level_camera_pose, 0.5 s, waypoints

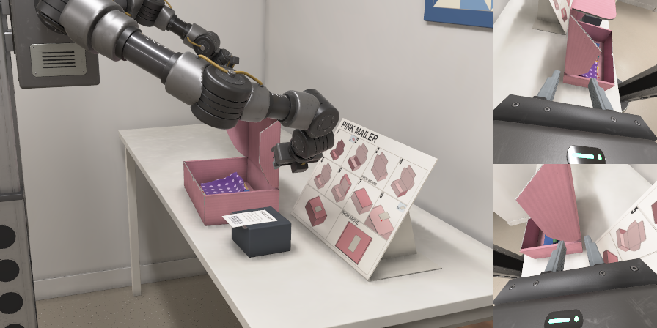R 101 455 1511, -24 52 82, 95 -2 30, 36. L -39 403 1957, 21 59 -78, -96 0 -26, 55. Base. Camera 1412, 0 29 96, 100 -1 0
R525614628476552582595498530036 L490601739521559422404500474055 B500500500

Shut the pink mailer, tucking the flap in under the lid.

L492610736523555420404501473054
